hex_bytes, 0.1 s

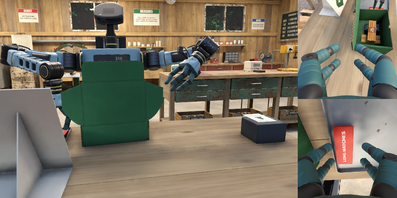R -373 279 873, 0 100 0, -99 0 -10, 57, tips 19 -37 131, 19 36 131, -19 36 131, -19 -36 131. L 92 117 861, -67 64 -36, -39 11 91, 29, tips 18 23 131, 19 -23 131, -19 -23 131, -19 23 131. Base. Camera 334, 0 20 98, 100 1 0

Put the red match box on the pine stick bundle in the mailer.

80D7FE82C8008008007D2800800800800800800800800800800800800800800800800800800BC4800800800800800800800800800800800800800800800
